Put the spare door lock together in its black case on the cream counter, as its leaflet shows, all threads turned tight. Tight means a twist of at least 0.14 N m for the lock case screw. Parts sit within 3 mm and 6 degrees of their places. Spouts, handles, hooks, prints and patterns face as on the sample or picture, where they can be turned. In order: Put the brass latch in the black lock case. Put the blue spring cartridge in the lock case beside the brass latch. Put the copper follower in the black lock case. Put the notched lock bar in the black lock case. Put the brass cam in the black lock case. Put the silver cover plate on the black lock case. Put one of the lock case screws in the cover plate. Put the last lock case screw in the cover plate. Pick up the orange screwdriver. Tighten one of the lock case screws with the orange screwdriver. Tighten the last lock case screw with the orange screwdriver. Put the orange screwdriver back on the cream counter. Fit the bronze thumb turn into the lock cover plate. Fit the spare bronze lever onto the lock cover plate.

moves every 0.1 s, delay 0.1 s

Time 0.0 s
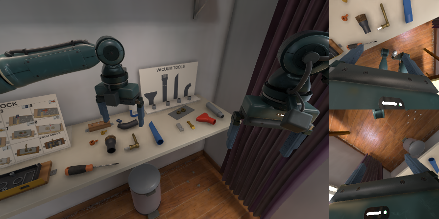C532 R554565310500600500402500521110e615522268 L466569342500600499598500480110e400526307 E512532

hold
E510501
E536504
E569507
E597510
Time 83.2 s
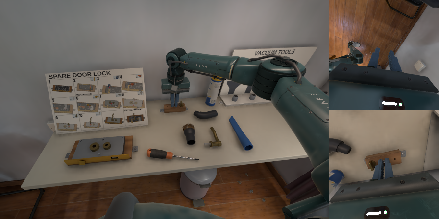C541 R511602376501600500401501489006e565541326 L343585279500600500468500595026e366539207 E486541

R496458482e510477497
R492463468e513479496
R488474455
R487485447
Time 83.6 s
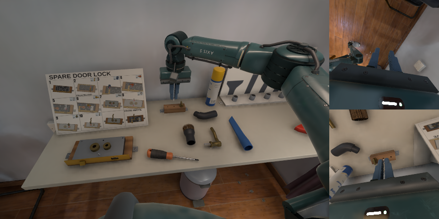C541 R508586367501600500401501489006e571531325 L343585279500600500468500595026e366539207 E486541

R485493445
R482498445
R477499447
R468500451
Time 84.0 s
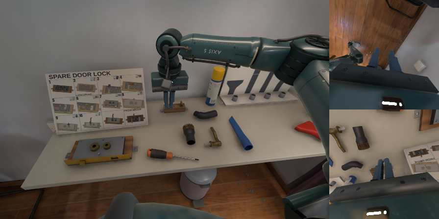C541 R502583347501600501401501489006e573530324 L343585279500600500468500595026e366539207 E486541

R460501459
R452501469e457496506
R447501479e450494503
R444500489
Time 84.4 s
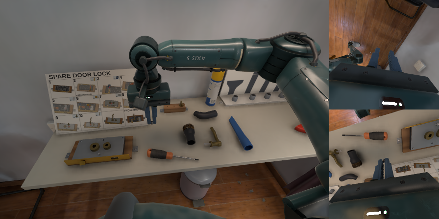C541 R486583330501600500401501489006e560529326 L343585279500600500468500595026e366539207 E486541

R442501496
R441504499
R443510501
R450520502
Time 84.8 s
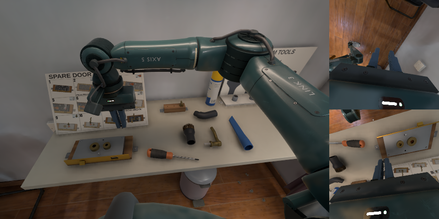C541 R463583327501600500401501489006e536528325 L343585279500600500468500595026e366539207 E486541

R459529502501500501500
R475531502
R490525502
R499515502
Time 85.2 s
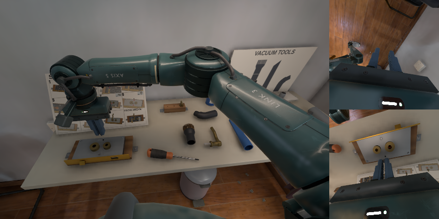C541 R446593327501600500401501489006e519534319 L343585279500600500468500595026e366539207 E486541

hold
hold
hold
hold
R500505501500501501500
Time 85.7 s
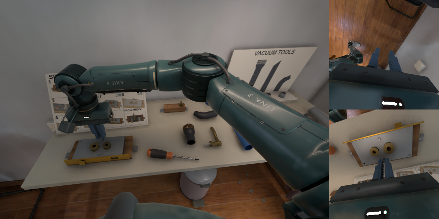C541 R445597327501600500401501489006e519537319 L343585279500600500468500595026e366539207 E486541

R500509501
R500510501
R500508500
hold
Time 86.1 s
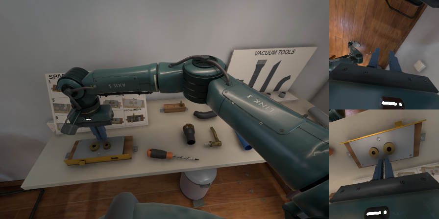C541 R445600328500600500401500490006e519538320 L343585279500600500468500595026e366539207 E486541

R500502500
R500500500
hold
R500500500499500500510
R500500500499500500507
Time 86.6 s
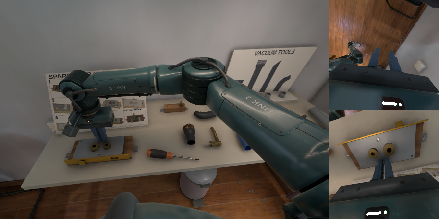C541 R445601328500600500401500490006e519539320 L343585279500600500468500595026e366539207 E486541

R500500500500500500500
hold
hold
hold
R500491500500502500500
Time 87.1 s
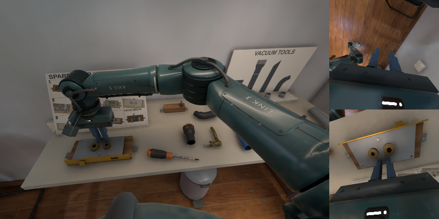C541 R445601328500600500401500490013e519539320 L343585279500600500468500595026e366539207 E486541

R502480500500506500500
R511471498500516500500
R521469495500527500528
R532473493500533500500
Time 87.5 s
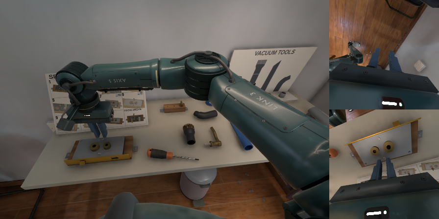C541 R448593327499600500400499506014e524533321 L343585279500600500468500595026e366539207 E486541

R540481492499534500500
R545489491499535500500
R546494490499535500500
R546498490500535499500
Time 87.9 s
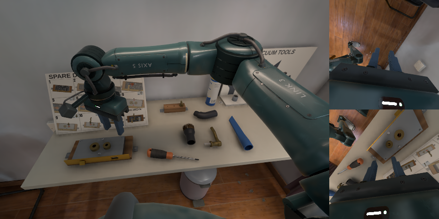C541 R462586324499600500412499547041e537529325 L343585279500600500468500595026e366539207 E486541

R547500490499535499500
R547503490499535500500e546495500
R546505490499535500500e545495497
R545510490499535499500
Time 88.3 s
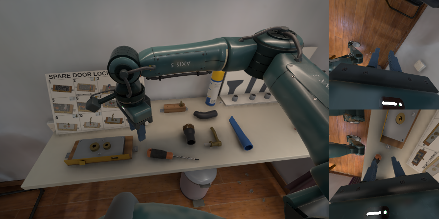C541 R481585320499600500445499583041e556526326 L343585279500600500468500595026e366539207 E486541

R543515491499535499500
R536523493500534499500
R527529494500531500500
R515528496500522500500
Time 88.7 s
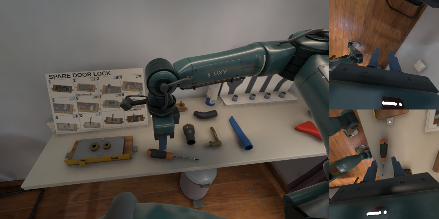C541 R499591316500600500491500600041e572527324 L343585279500600500468500595026e366539207 E486541

R506522499500513500500
R501512500
hold
R500500500
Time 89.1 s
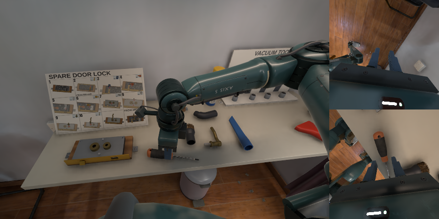C541 R503600315500600500514500599041e576532324 L343585279500600500468500595026e366539207 E486541

hold
R500502500
R500507501
R500513501499500499500
R500515501
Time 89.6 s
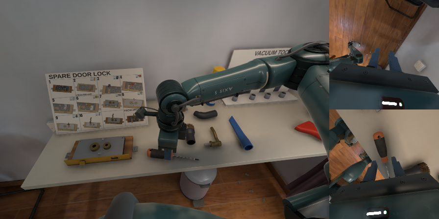C541 R503602315500600501513499599041e576533324 L343585279500600500468500595026e366539207 E486541

R500514500
R500513500
R500512500
R500507500
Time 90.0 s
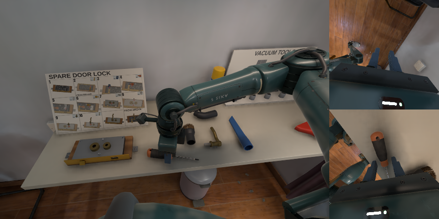C541 R503608315501600500513500599041e575536324 L343585279500600500468500595026e366539207 E486541

hold
hold
R500500500500500500460
hold
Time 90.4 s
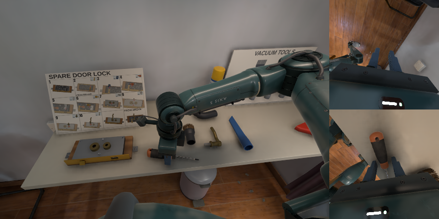C541 R503610315501600500513500599041e575537324 L343585279500600500468500595026e366539207 E486541

hold
hold
hold
hold
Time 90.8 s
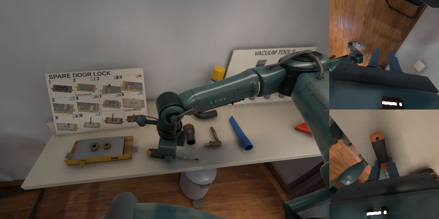C541 R503610315501600500513500599023e575537324 L343585279500600500468500595026e366539207 E486541

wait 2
R500490500e500490499 L510497503501504498530
R500480500e502486499 L522494507501509496500e500499501
R499471500500499502500e506484497 L536490512502514494500
R498466500499498504500 L547486515503518492500
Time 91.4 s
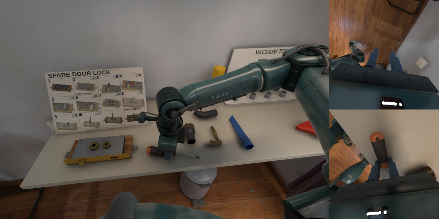C541 R503605315501600500513500599022e575533324 L347583280503600501474500597037e366539208 E486541

R495466500498495509500 L552486516504520491500
R490466501497492515500 L554484517505521491500
R486469502496491518500 L554485517505521491500
R482471503497491519500 L553485517506520491500
